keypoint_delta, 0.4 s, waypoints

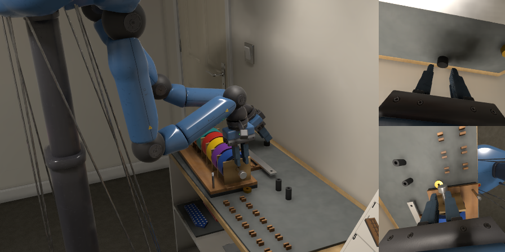R 128 677 1372, 7 100 1, -95 7 -31, 18. L 268 763 1761, 54 83 17, -31 0 95, 37. Base. Camera 814, -2 37 93, 100 7 0

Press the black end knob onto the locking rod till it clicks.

R519538467473504494496498502 L502523500511500466488500536 B500500500
